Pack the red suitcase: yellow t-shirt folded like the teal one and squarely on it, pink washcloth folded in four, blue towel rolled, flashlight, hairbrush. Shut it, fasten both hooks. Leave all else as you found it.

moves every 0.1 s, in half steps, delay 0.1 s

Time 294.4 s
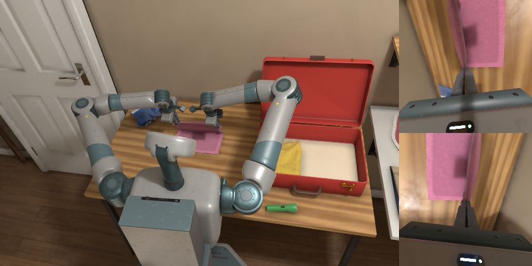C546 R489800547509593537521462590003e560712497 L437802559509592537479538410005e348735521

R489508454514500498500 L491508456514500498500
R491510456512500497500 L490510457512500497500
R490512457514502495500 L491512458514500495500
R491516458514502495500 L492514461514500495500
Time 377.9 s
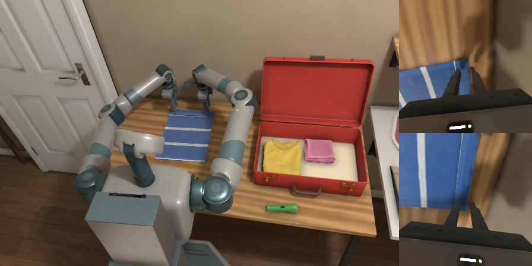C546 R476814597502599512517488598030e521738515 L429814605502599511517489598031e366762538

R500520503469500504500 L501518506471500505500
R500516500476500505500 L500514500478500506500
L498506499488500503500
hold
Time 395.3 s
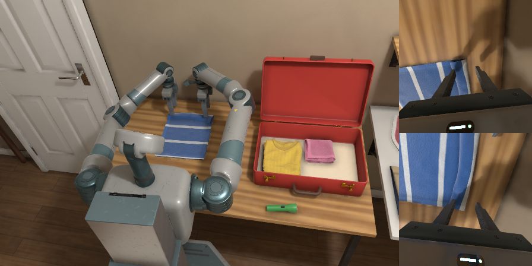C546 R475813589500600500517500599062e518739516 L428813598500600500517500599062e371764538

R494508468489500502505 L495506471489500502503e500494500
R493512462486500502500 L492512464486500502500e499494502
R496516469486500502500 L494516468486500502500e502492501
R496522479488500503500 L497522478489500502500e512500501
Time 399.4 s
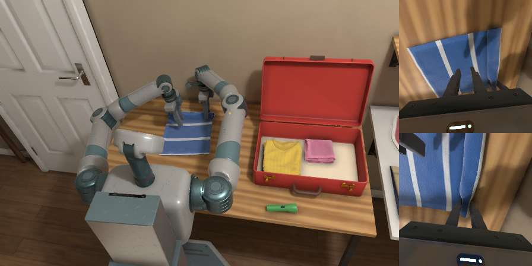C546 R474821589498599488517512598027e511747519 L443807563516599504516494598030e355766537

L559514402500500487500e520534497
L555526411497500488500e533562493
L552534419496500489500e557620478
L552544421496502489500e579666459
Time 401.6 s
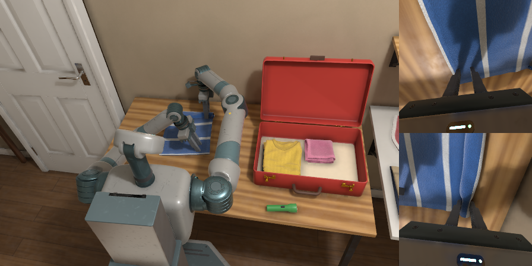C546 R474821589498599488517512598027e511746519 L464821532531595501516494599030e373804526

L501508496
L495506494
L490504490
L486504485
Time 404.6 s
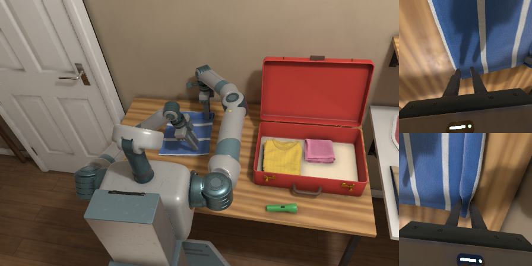C546 R475821589498599488517512598027e511744519 L461813529531595503516491598030e372799526

R500500497e488492503 L500468500e497470500
R500498497 L498478499e498480499
hold
hold
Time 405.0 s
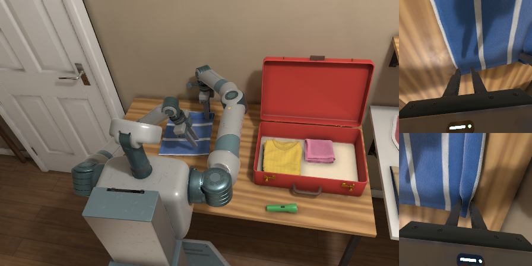C546 R475821589498599488517512598027e511741519 L461808529531595503516491598030e372793526

hold
hold
L501498498504512501500e487482510
L500498500509526502500e477462520
L500498500510536503500e469446527
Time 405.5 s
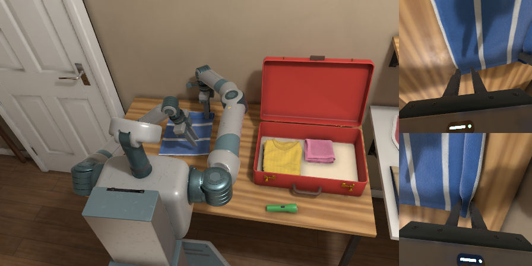C546 R475821589498599488517512598027e511741519 L461807529531595503518491598030e372792526

L497498500510540503500e468442526
L498498499510542503500
L498498499513542502500
L501498498513544502500
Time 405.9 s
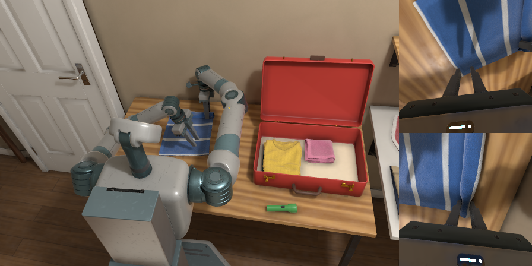C546 R475821589498599488517512598027e511741519 L461807529530595502538486591030e367783530

L500498500513544502500
L500498500512544504500
L498498499514544505500e496478509
L498498499515546504500e490464513
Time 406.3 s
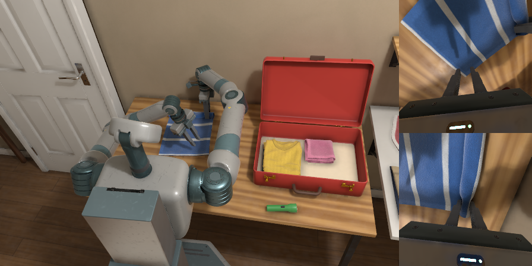C546 R475821589498599488517512598027e511741519 L461807529529596502560480577030e366780531

L498498499515546504500e485452516
L498498499513546502500
L500498500512544504500
L500498500512544504500
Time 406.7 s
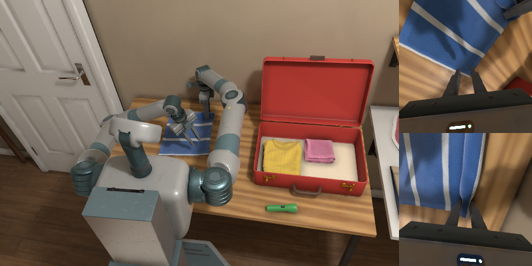C546 R475821589498599488517512598027e511741519 L461807530527596503579476557030e365773534

L500498500512544504500
L500498497515546504500
L498498499515544504500
L498498499515544504500
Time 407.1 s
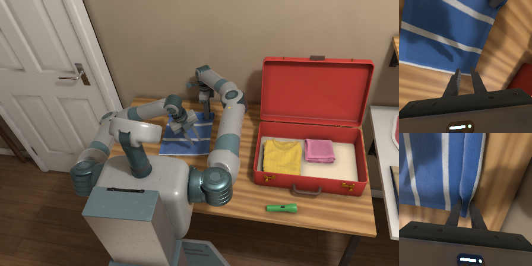C546 R475821589498599488517512598027e511741519 L461807530526597503591475533031e365770535

L500498500512542504500
L500498500512542504500
L500498500512542504500
L500498500513542502500
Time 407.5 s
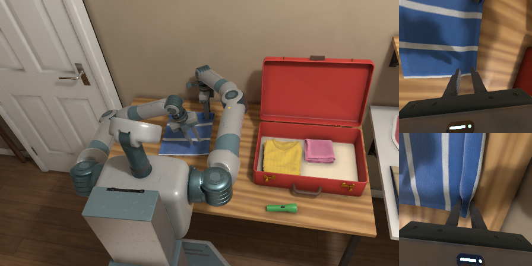C546 R475821589498599488517512598027e511741519 L461807530524597504597475508030e365768535

L498498499512538501500e495484504
L498498499509526502500
L498498499504514501500
hold
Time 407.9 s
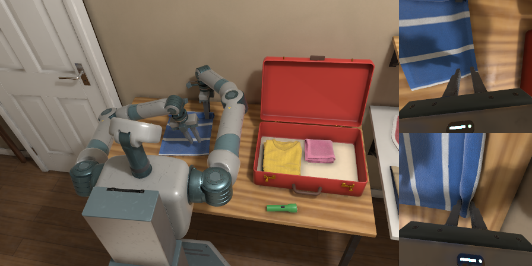C546 R475821589498599488517512598027e511741519 L461807530524597505596477485030e364766536

hold
hold
hold
Le494472505
Le489438512
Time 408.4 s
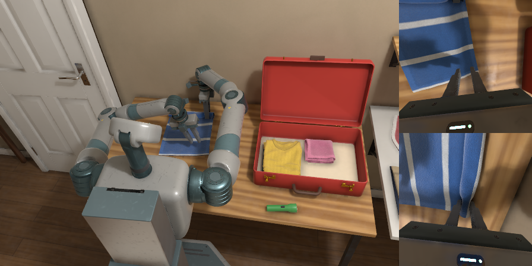C546 R475821589498599488517512598027e511741519 L461807530524597505596477482030e364765536

L500498497e484406515
Le485396514
Le483376512
Le492394507
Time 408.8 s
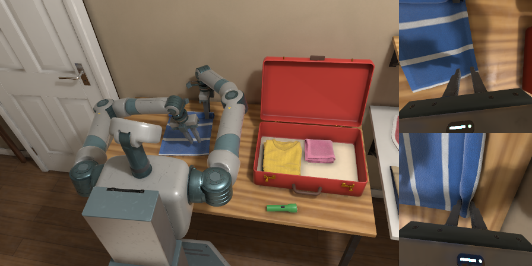C546 R475821589498599488517512598027e511741519 L461807530524597506596477482030e362754538

Le499398502
Le504400498
Le509400494
Le513396490
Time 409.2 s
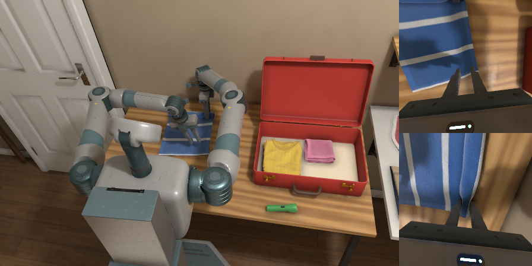C546 R475821589498599488517512598027e511741519 L461807530524597506596477482030e362736539

Le518400486
Le523402483
Le529404479
Le529418479
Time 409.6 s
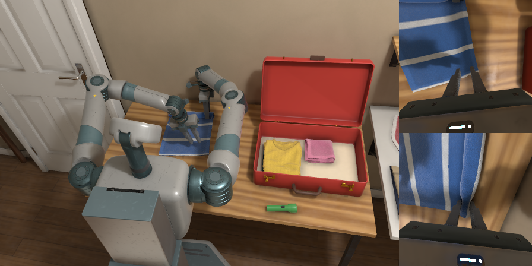C546 R475821589498599488517512598027e511741519 L461807530524597505596477482030e364718536

hold
hold
hold
hold
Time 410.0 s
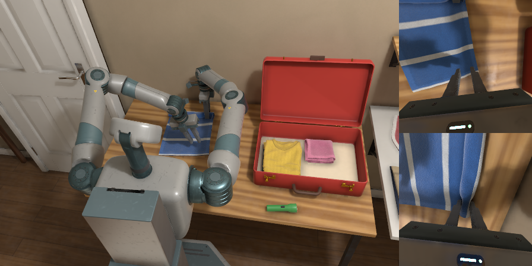C546 R475821589498599488517512598027e511741519 L461807530524597505596477483030e368707534

hold
L508514496500500510500
L514528495500500517500
L521542496499500524500e589516502
L522544497501500526500e594516499
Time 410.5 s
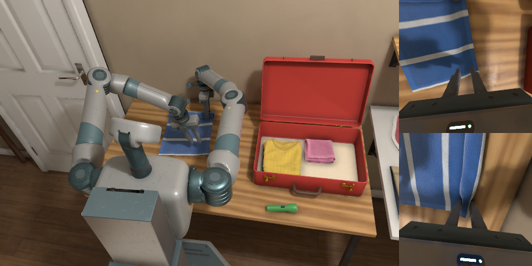C546 R475821589498599488517512598027e511741519 L462809530520598505597481483030e372708534

L521546496501500526500
L519542495501500526500
L515530494
hold
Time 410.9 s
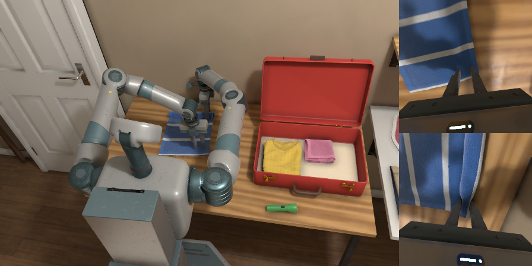C546 R475821589498599488517512598027e511741519 L466817529506600505598495483030e387710533

hold
hold
hold
hold
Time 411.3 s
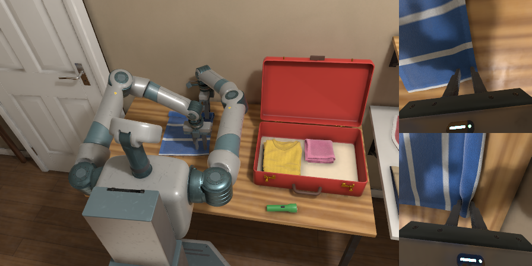C546 R475821589498599488517512598027e511741519 L467819529502600505598499483030e391712533

L498502499
L498508499
L498516499
L500518500
L500516500
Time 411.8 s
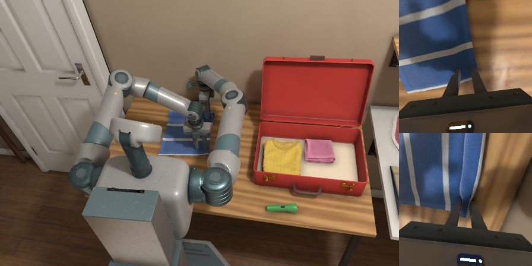C546 R475821589498599488517512598027e511741519 L467820529502600505598499483030e391713533

L498512499
hold
L496504495
L494502491
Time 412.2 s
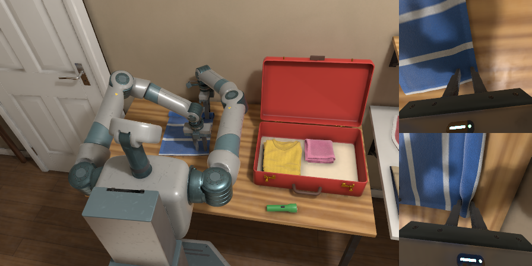C546 R475821588498599488517512598027e511741519 L467822529502600505598499483031e391714533

L491502486
L490502483
L490502480
L490502480
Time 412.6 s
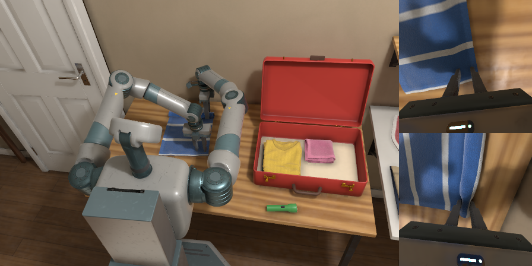C546 R475821589498599488517512598027e511741519 L466822528502600505598499483030e391713533

L490502480
L490502483
L492502484
L494502488
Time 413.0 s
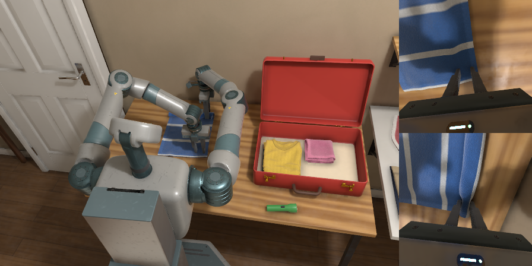C546 R475821589498599488517512598027e511741519 L465822526502600505598499483030e390713533

hold
hold
hold
L496482499499504502503
